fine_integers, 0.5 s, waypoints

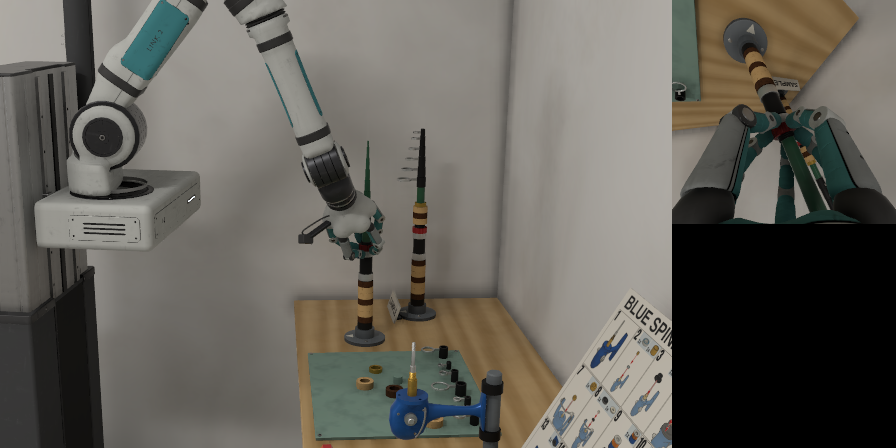R 492 219 198, 23 61 -75, 26 71 66, 26, tips 0 -19 145, 17 -6 145, 14 14 145, -10 22 147, -20 -6 147. Camera 629 -1504 681, -11 96 -25, 99 11 1
49225,21893,19751,5054,27820,10394,2567,0,-1906,14523,1694,-618,14489,1367,1415,14529,-1010,2152,14749,-2039,-577,14677

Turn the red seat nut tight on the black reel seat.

48930,22176,19667,10501,25080,9369,1087,0,-1150,14131,993,223,14084,-142,1111,14027,-814,-55,13750,-330,-246,13766
